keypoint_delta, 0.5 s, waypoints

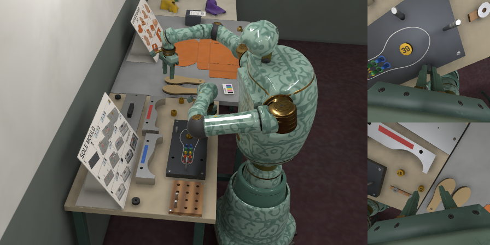R -40 1093 1821, 0 100 0, -59 0 81, 50. L 139 1202 1517, 0 100 0, 70 0 71, 10. Base. Camera 1262, 2 61 79, 100 -4 0

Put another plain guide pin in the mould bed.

R500500500 L500509499509500509492500492 B500500500
